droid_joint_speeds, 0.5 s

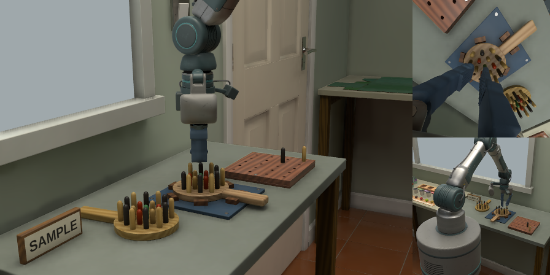R joints 8 52 89 1 38 -33, 636 -84 906, 0 1 -100, -40 91 1, 16. Torso joints 282. Base. Camera 235 839 1200, 37 -90 -25, -92 -38 -2

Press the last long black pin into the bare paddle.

[0.37, -0.09, 0.22, -0.04, -0.13, -0.19, 0.82, 0.000, 0.000, 0.000, 0.000]
